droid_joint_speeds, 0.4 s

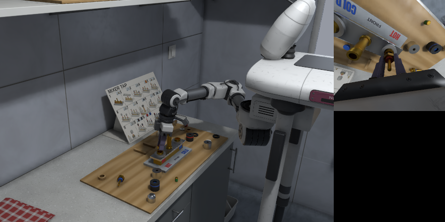R joints 58 96 -80 131 -84 85 -150, 619 78 109, 12 12 -99, -69 72 0, 25. Torso joints 597. Base. Camera -73 1123 801, 50 -78 -39, -84 -55 3

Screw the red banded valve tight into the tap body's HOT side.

[0.09, -0.08, -0.03, 0.10, -0.15, -0.12, 0.00, 1.00, 0.000, 0.000, 0.000, 0.000]
